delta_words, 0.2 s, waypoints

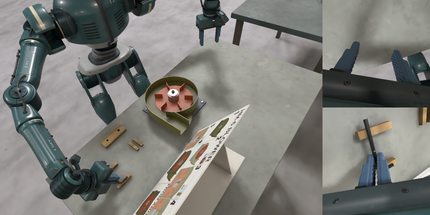R -234 706 287, 32 87 38, 57 -49 66, 5. L 157 562 841, 1 100 0, -97 1 -22, 60. Base. Camera 728, -8 76 64, 99 10 0

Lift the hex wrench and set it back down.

R right 0 open 13 L right 0
